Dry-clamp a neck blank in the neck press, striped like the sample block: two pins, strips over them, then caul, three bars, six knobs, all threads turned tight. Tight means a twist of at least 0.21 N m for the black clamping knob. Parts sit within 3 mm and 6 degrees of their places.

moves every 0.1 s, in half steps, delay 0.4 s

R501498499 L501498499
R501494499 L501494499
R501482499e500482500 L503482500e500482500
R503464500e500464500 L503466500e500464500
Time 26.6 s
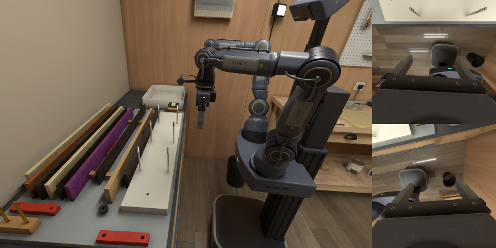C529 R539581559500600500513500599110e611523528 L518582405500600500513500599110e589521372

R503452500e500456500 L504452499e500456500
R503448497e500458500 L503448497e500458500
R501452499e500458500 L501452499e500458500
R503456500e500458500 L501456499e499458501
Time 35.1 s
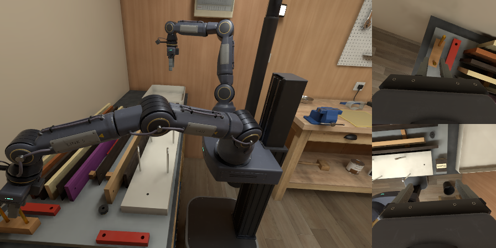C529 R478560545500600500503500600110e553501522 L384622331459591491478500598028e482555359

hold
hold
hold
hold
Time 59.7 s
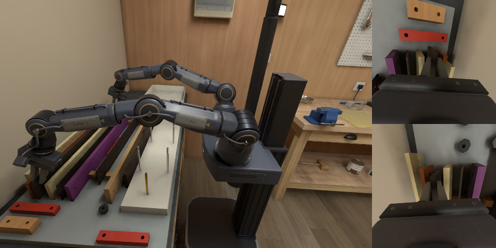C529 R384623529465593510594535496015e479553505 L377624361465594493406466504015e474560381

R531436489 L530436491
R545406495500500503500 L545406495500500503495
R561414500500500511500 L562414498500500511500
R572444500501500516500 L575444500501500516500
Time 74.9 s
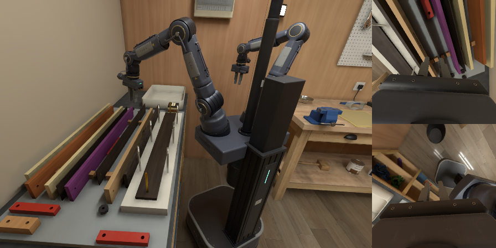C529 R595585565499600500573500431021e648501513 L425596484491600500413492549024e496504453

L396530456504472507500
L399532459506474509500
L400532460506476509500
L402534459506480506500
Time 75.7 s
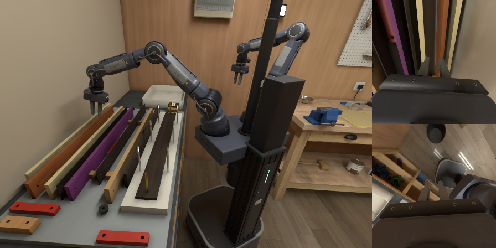C529 R595585565499600500573500431021e648501513 L376611464480598501402480507024e463532464

hold
hold
hold
hold
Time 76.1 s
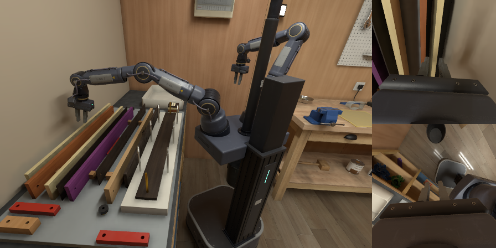C529 R594585564499600500573500431021e648501513 L363618459480598501402480504024e454549461

hold
hold
hold
hold
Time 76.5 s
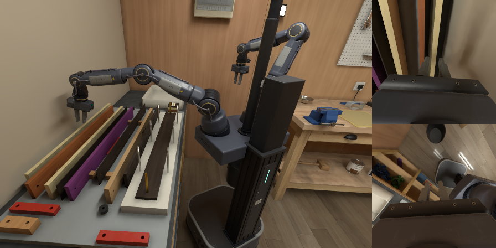C529 R595585565499600500572500431021e648501513 L363618459479598501402479504024e453551461

hold
L504496501
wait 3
L501506499
L500514500
L497524500
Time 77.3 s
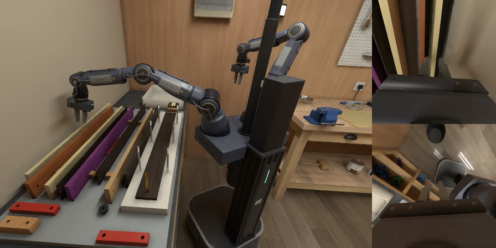C529 R595585565500600500573500431021e648501513 L363618460479598501402479504024e453550461

L497530500
L496532499
L496530499
L496524499
L500518500499500501476
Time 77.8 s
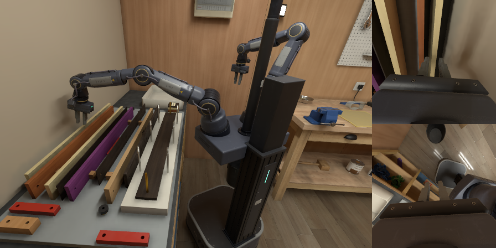C529 R595585565499600500573500431021e648501513 L362622460479598501402479504024e452554461

L503508500
hold
hold
hold
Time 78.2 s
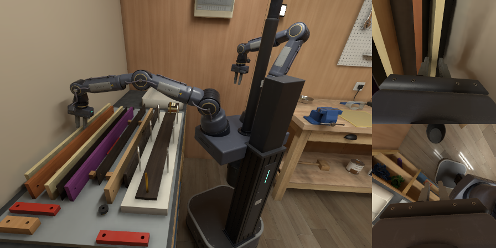C529 R595585565499600500573500431021e648501513 L361628460480598501402480504024e451558461

hold
hold
hold
hold
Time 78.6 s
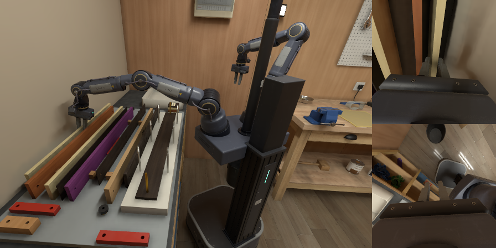C529 R595585565499600500572500431021e648501513 L361630460479598500402479504018e451558461

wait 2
L499478499
L500454500
L506424500
L516404499
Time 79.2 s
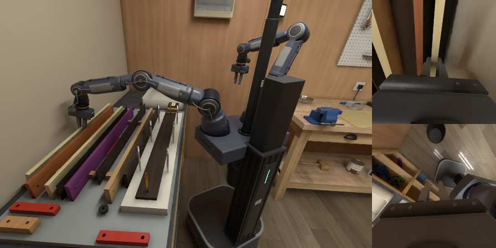C529 R595585565499600500573500431021e648501513 L362630460480598500402480504015e451558461

L528406495
L541420494501500499500
L562450490500500494500
L582480484499500493500
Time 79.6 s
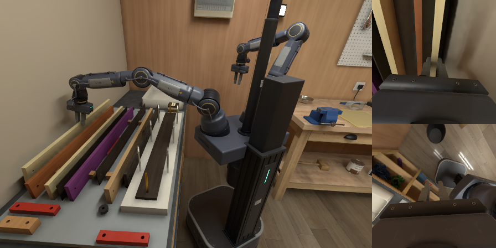C529 R594585565500600500573500431021e648501513 L362619460479598500402479504015e452554461

L592490483500500492500
L594490482500500492500
L591492482500500492500
L595492480500500492500
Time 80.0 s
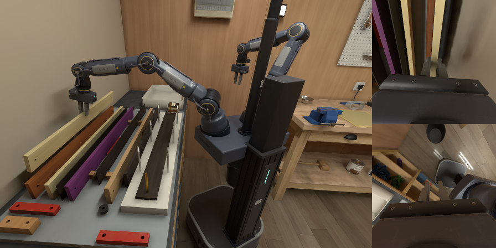C529 R595585564500600500572500431021e648501513 L372606458482598500402482504015e459538461

L597490482500500492500
L594492482500500492500
L591492482500500492500
L588492482500500492500
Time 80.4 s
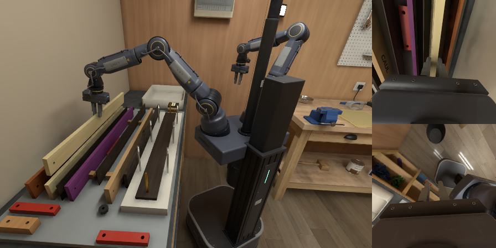C529 R595585565500600500573500431021e648501513 L395606453488599500401488504015e475518458

L591492482502498490500
L588494482500498492500
L565506487500500494500
L538516494
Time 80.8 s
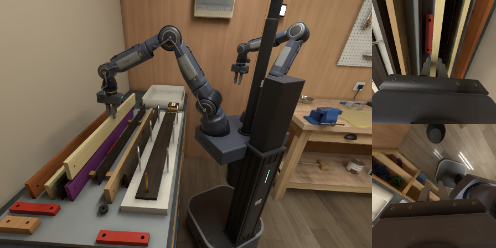C529 R595585565500600500573500431021e648501513 L415605449495600500400495504015e487509453

L516512496500500497500
L506502497
hold
hold
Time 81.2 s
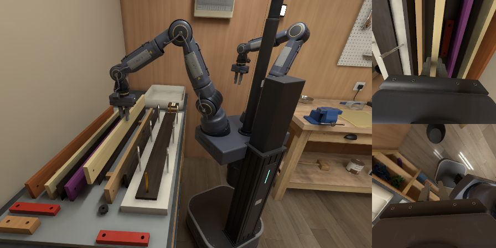C529 R595585564499600500573500431021e648501513 L428607447499600500400499504015e494505449

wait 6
L503496497
hold
hold
L501494499
hold
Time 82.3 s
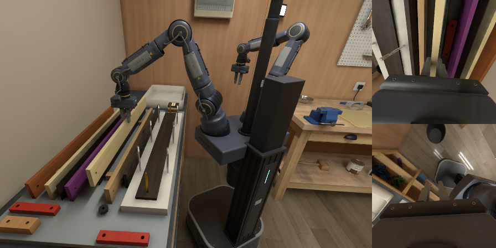C529 R595585565500600500573500431021e648501513 L429608447500600500400500504015e494505449

L503498500
L503502500
L503514500
L501524499
L501530499
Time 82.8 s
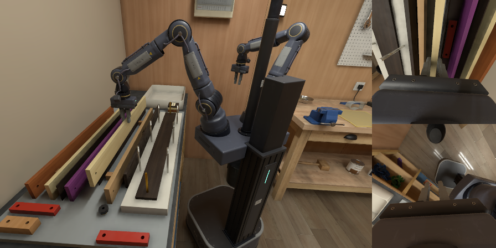C529 R595585565500600500573500431021e648501513 L429609447500600500400500504015e494505449

L503530500
L504530499
L504528499
L501522499
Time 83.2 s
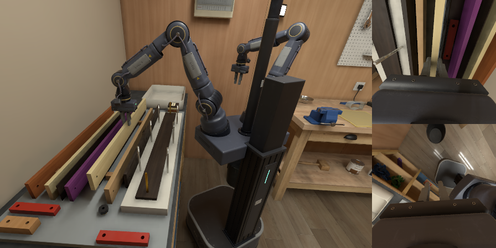C529 R595585565499600500573500431021e648501513 L429614447500600500400500504015e491506451

L503518500500500500513
L503508500
hold
hold
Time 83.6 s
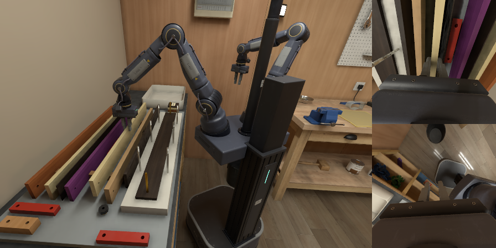C529 R595585565499600500573500431021e648501513 L429621447500600500400500504015e487509453

hold
L503500497
hold
hold
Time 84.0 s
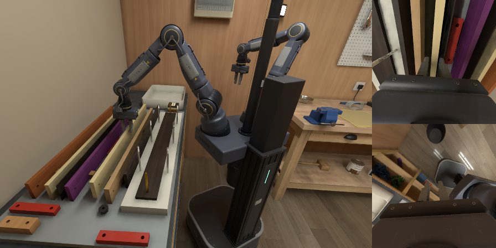C529 R595585565499600500573500431021e648501513 L429623447500600500400500504028e485510453

hold
L501468499
L506438503
L524420524500508500500
L543414547500520500500
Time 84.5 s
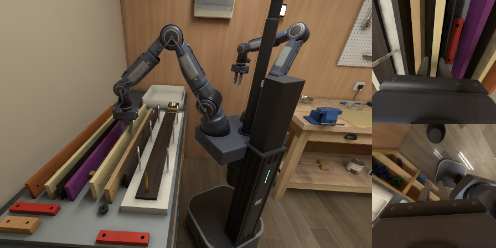C529 R595585565499600500573500431021e648501513 L429623447500600500400500504028e485510453

L558424566500530500500
L568436576500538500500
L571448582500542500500
L572452583499546499500
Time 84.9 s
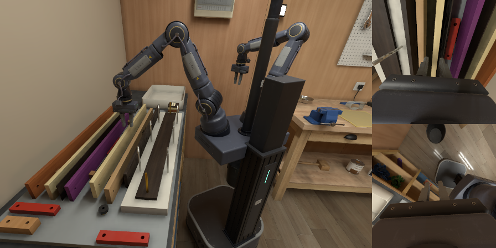C529 R595585564500600500573500431021e648501513 L431612449500600500400500506028e493505450

L573456588500548497500
L573460588501548499500
L573462588501546499500
L578466589501544499500
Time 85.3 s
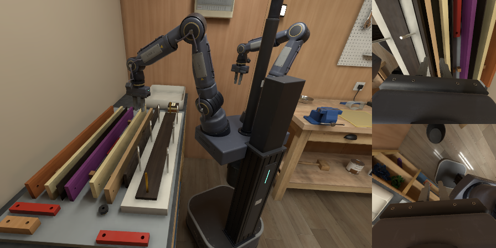C529 R595585565500600500572500431021e648501513 L444598465499600500405499532028e508500440

L578470592500538500500
L573476588500532500500
L561490572500518497500
L547500555500508497500
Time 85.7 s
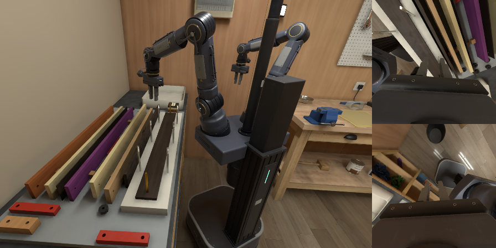C529 R595585565499600500573500431021e648501513 L462588487499600500426500567028e512501433

L525502526
L508500506
L501500499
hold
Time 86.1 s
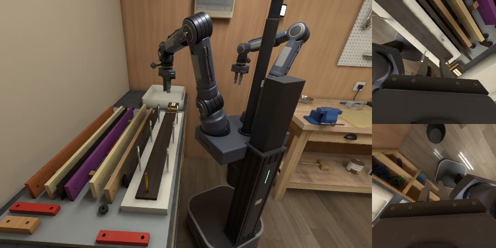C529 R595585565499600500573500431021e648501513 L476584502499600499440500580028e509501436

hold
hold
hold
L500500497
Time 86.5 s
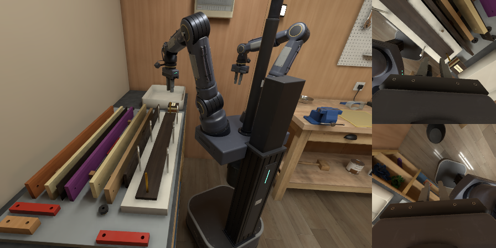C529 R595585565499600500573500431021e648501513 L479585506500600499440500580028e508501438

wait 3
B500500502
B500500510
B499501521
B498502533
B498502543
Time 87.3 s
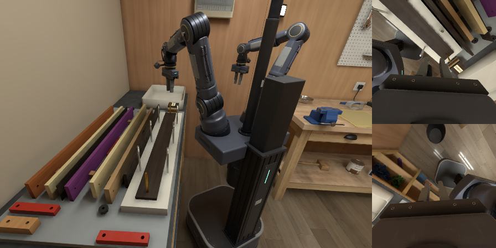C529 R595585565499600500573500431021e648501513 L479585506500600500440500580028e508501438

B498502552
B497502560
B496503568
B496503572
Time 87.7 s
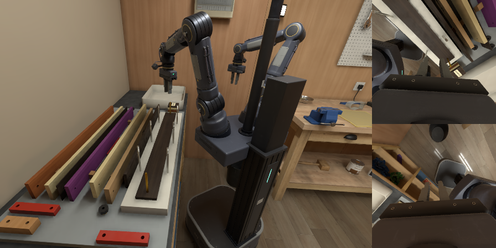C529 R587585565499600500578500437021e645501516 L476585497500600499434500575028e510501433

B496503577
B497503578
B497503578
B496503576
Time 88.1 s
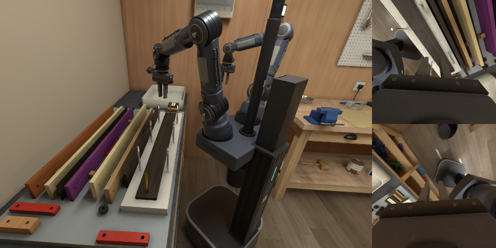C529 R568585562500600500588500453021e634501524 L471585474500600500421500562028e516501419

B496503571
B497503566
B497503560
B498502553
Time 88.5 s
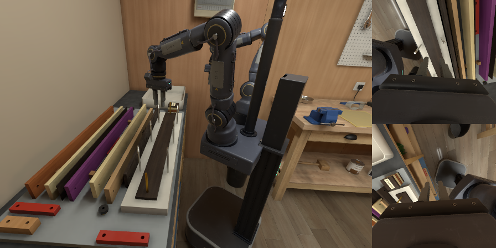C529 R544585553500600499597500475021e618501533 L471585445500600500409500541028e528501402

B498502542
B498501532
B499501521
B500501510
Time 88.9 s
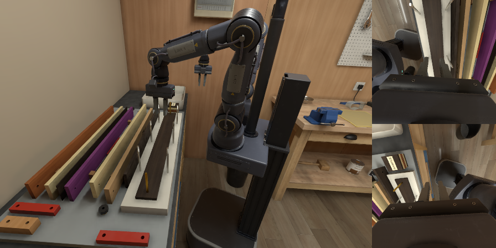C529 R526585540500600500600500496021e600501537 L477585420500600500402500521028e544501388

B502504509
B506510522
B510518540
B512524553
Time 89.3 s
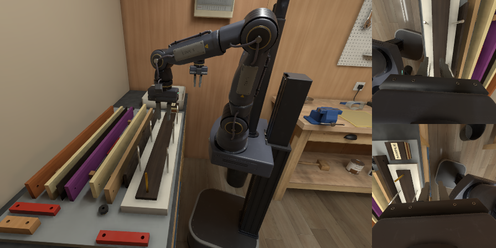C529 R521585536500600499600500503021e595501537 L481585412500600500401500514028e549501385

B514527559
B514528560
B512525554
B509518541
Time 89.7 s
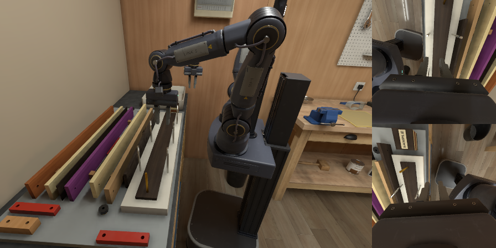C529 R510585526500600499599500512021e586501534 L480585399500600500400500506028e551501379

B506510524
hold
hold
hold
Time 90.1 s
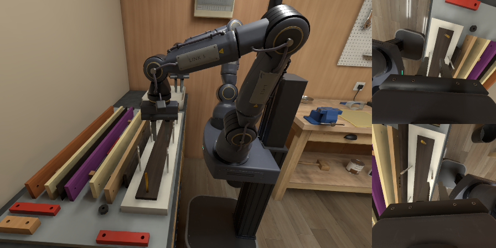C529 R490585502500600500596500528021e564501524 L483585372501600500401501489028e556501365

hold
hold
R480496511500502500503 L476498495503500500496
R456496523497504500500 L448498492504502501500
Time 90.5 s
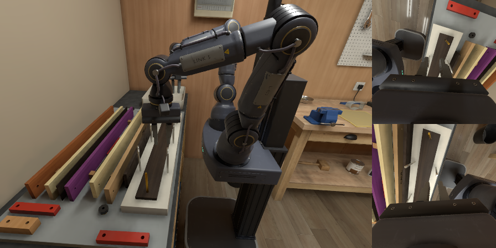C529 R488585499500600499595500531021e559501521 L484585369500600500401500486028e558501362

R430508534493508498500 L417510486508506500500
R413518542489512500500 L396524481511508500500
R404526545489516500500 L387534481516510502500
R407530545489518500500 L391538483518510502500
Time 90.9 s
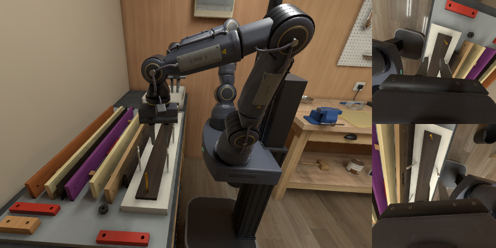C529 R485584501500600499595500530022e558501521 L480585368500600501401500486028e555501362

R412532544486518500500 L396542484518510502500
R413534542486518500500 L398548484517510503500
R413540542486518500500 L401558484515510505500
R413544539487518498500 L410566484513508504500
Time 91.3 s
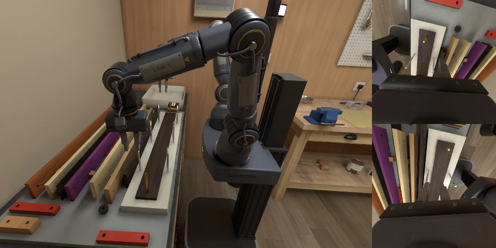C529 R463590511501599490598501518024e536504523 L454592364501599513400502494024e527506362

R419550537489516497500 L439562489508504503500
R424558537490514498500 L463556494
R449558527493508501500 L484530498
R470550515 L497508500
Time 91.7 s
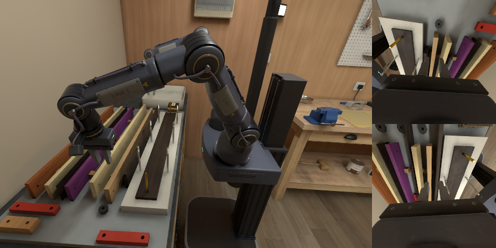C529 R446597519500598480600501507024e522511525 L435602361501597523400501500024e510516359

R489528505
hold
hold
hold
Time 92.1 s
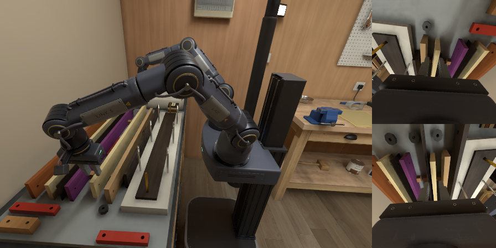C529 R431611526500597474600500498024e504527529 L428612360501597526400500502024e499526357

hold
hold
hold
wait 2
L504498499
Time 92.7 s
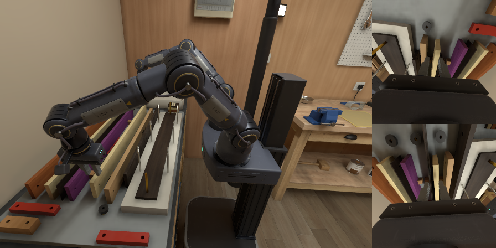C529 R431612526499597474600500498024e504527529 L428612360501597526400500501024e499526357

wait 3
R510510513500504500500 L494510514501504501500
R515522524500506500500 L485522525501506501500
R512536521 L490536521
R506542506 L498542507
R504538499 L501536499
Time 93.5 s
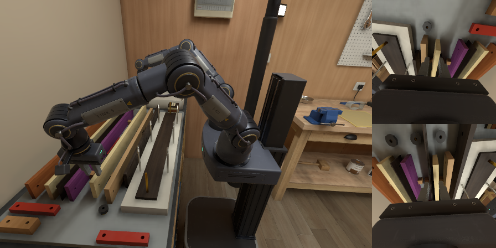C529 R431612526499597474600500498024e504527529 L428612360501597526400500501024e500526357

R504528499 L503528497
R503514500 L503514500
hold
hold
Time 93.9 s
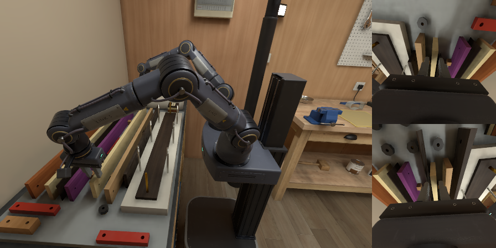C529 R432619530499597474600500496024e503529531 L426619363501597526400500504024e496529358

R501498499500500500476 L503498500500500500476
hold
hold
hold
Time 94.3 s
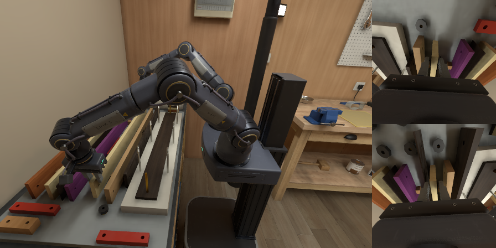C529 R433623530499597474600500496024e502531532 L426623363501597526400500504024e495531358

hold
hold
hold
hold
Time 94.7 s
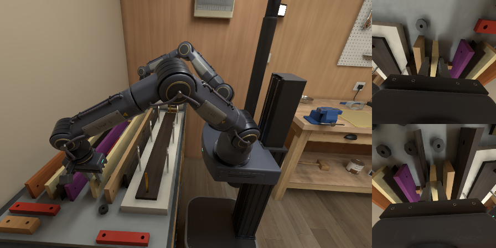C529 R433623530499597474600500496015e502531532 L426623363501597526400500504017e495531358

R501472501 L503472500
R503442500e514484500 L503444500
R508412500500500506500 L507412499500500506500e531466498
R516398502500500511500 L516396499501500513500
R531408501501500527500 L533408496501500530500
R547428499501500544500 L547430497501502544500
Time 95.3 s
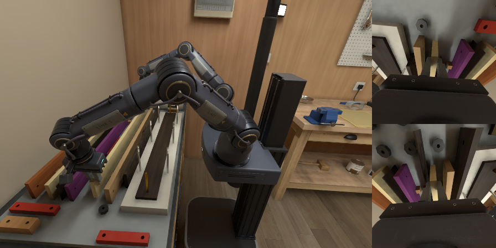C529 R432620530499597474600500496015e504529532 L426620363501597526400500504015e497528358

R557448498502500551500 L557448498502502551500
R554460498502500551500 L555460497502502551500
R551468498499500551500 L552468500503502552500
R551468498501500550500 L551470501503502550500
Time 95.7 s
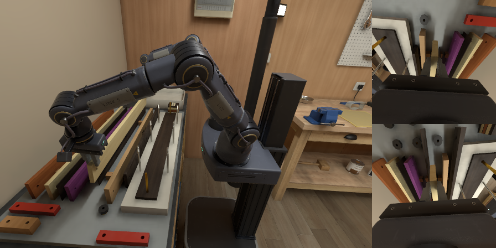C529 R437601529484595475599515496015e523514531 L430601363486595527401484504015e515514356

R550472497499500545500 L550472499502502545500
R544480497501500538500 L545478501502502540500
R538484496501500535500 L541484502502502537500
R538488496501500535500 L538488502502502534500
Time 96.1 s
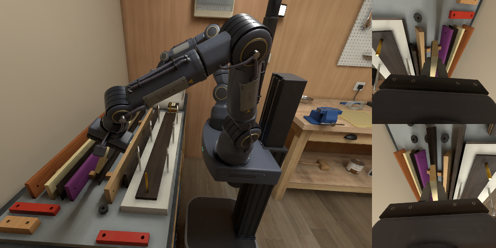C529 R447593529453585476588548497015e542506530 L440594363455585528412452503015e535506356

R541492496501500535500 L540490501501502535500
R543494495501500538500 L544494502502502537500
R548498495501498541500 L549498502502502542500
R557502495502498548500 L558504502503502550500
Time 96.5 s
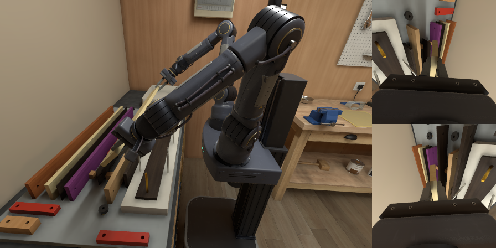C529 R456589529429567477569572497015e557502523 L450589362431566529431427503015e550502360

R562512495502498551500 L562512501503502552500
R565524495502500551500e456552604 L564522500503502552500
R559544495501500547500e452588643 L559542498502502548500
R551560498501500541500e458622658 L552558500502500542500
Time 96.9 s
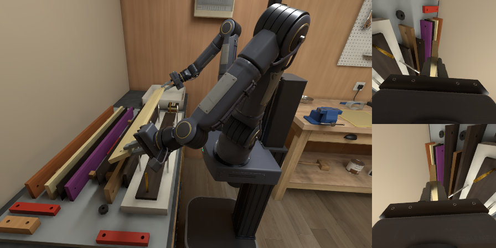C529 R466588528413545477546589498015e560500520 L459589362415545529454411502015e554501363

R531564498500500525500e468618622 L533562499502500526500
R513558499e479592579 L513558499503500511500
R504536499 L503536500
hold
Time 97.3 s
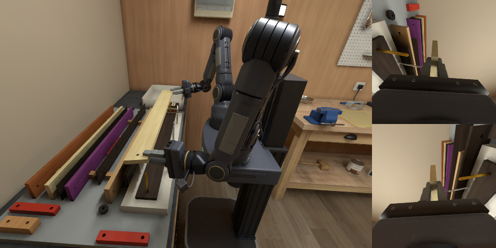C529 R481596528403508478508600500015e549518549 L474596361405508530492400501015e538518337

hold
hold
L503498500
hold
